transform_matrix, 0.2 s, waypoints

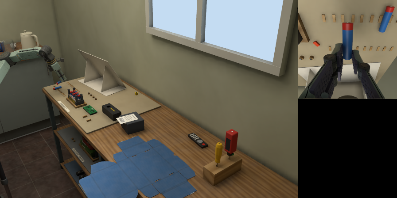R 714 -151 131, 34 -9 -94, 28 96 1, 17. Base. Camera -481 -1953 980, 69 56 -45, 62 -79 -3
matrix: -0.899 0.282 0.335 0.714 0.266 0.959 -0.093 -0.151 -0.348 0.006 -0.938 0.131; gripper: 0.017
base: 0.000 0.000 0.000

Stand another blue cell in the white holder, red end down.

matrix: -0.795 0.282 0.536 0.702 0.229 0.959 -0.165 -0.184 -0.561 -0.008 -0.828 0.154; gripper: 0.010
